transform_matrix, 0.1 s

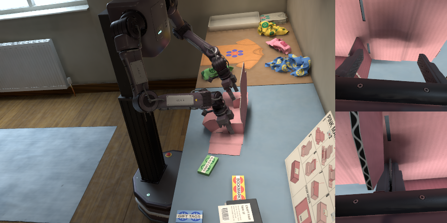R 453 -91 18, 36 3 -93, -7 100 0, 2. L 419 194 53, 38 2 -93, -7 100 0, 96. Base. Camera 723 -1305 1022, -37 74 -56, 93 34 -16
right matrix: -0.930 -0.069 0.361 0.453 -0.065 0.998 0.025 -0.091 -0.362 0.000 -0.932 0.018; gripper: 0.002
left matrix: -0.924 -0.065 0.377 0.419 -0.062 0.998 0.020 0.194 -0.377 -0.005 -0.926 0.053; gripper: 0.096
base: 0.000 0.000 0.000

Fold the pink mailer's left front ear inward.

right matrix: -0.935 -0.077 0.346 0.451 -0.072 0.997 0.028 -0.091 -0.347 0.001 -0.938 0.004; gripper: 0.000
left matrix: -0.956 -0.074 0.284 0.385 -0.071 0.997 0.020 0.238 -0.285 -0.002 -0.959 0.049
